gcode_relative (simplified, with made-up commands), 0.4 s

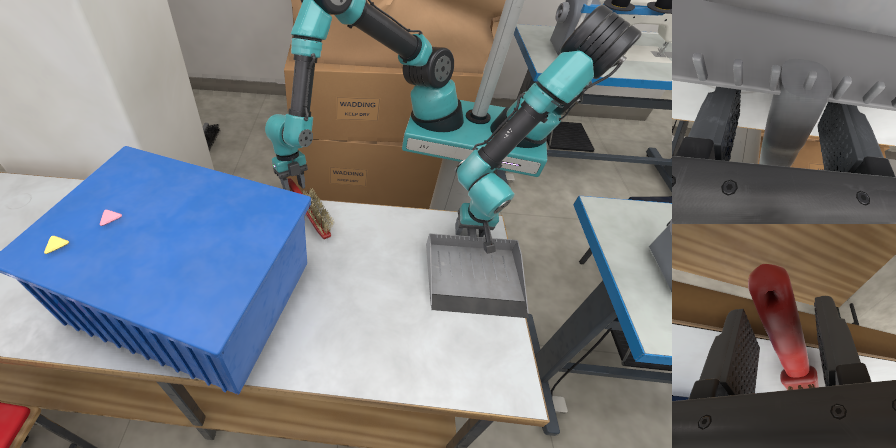R 477 -531 779, 19 19 -96, -71 70 0, 42. L 502 24 791, -25 -6 -97, 20 -98 0, 56. Camera 1353 -130 1668, -64 -19 -75, -30 96 1

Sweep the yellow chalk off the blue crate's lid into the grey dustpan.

T1 G91 G1 X-10.8 Y-9.7 Z-2.3 A7.2 B-6.6 C-0.9 S41.6
